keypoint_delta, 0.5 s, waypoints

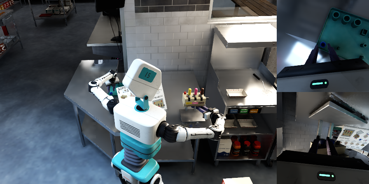R 474 1295 1640, -47 17 87, -88 0 -47, 30. L -319 1335 1997, -17 93 33, 89 0 45, 40. Base. Camera 1397, -2 56 83, 100 4 0

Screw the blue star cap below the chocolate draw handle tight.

R507501505498500502476500480 L500500500 B500500500
